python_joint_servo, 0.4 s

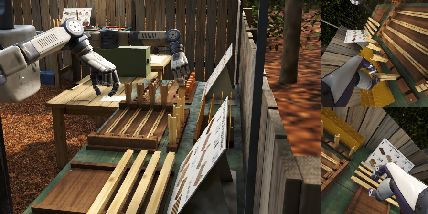R joints 99 59 -79 124 -110 88 -114, 503 -219 256, 0 0 -100, 100 -5 0, 28, tips 15 25 124, 24 68 126, 6 68 125, -10 40 66, -21 39 59. L joints 89 39 -87 45 125 -72 -98, 718 300 161, 34 -1 -94, 3 100 0, 4, tips 15 -36 124, 23 -55 125, 8 -55 126, -9 -40 61, -20 -38 54. Torso joints 677. Base. Camera 858 -1440 603, -13 94 -30, 99 14 0
right.servo_j([1.731, 1.035, -1.384, 2.167, -1.915, 1.542, -1.988])
right.gripper.move(0.028)
right.move_thumb(0.015, 0.025, 0.124)
right.move_index(0.024, 0.068, 0.126)
right.move_middle(0.006, 0.068, 0.125)
right.move_ring(-0.010, 0.040, 0.066)
right.move_little(-0.021, 0.039, 0.059)
left.servo_j([1.559, 0.675, -1.513, 0.787, 2.184, -1.265, -1.705])
left.gripper.move(0.004)
left.move_thumb(0.015, -0.036, 0.124)
left.move_index(0.023, -0.055, 0.125)
left.move_middle(0.008, -0.055, 0.126)
left.move_ring(-0.009, -0.040, 0.061)
left.move_little(-0.020, -0.038, 0.054)
torso.move(0.677)
base.move(0.000, 0.000, 0.000)

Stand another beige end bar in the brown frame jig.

right.servo_j([1.728, 1.039, -1.386, 2.166, -1.918, 1.537, -1.990])
right.move_middle(0.006, 0.069, 0.125)
left.servo_j([1.615, 0.911, -1.576, 1.354, 2.116, -1.087, -1.400])
left.gripper.move(0.000)
left.move_thumb(0.017, -0.058, 0.116)
left.move_index(0.021, -0.045, 0.121)
left.move_middle(0.006, -0.044, 0.121)
left.move_ring(-0.010, -0.040, 0.062)
torso.move(0.678)
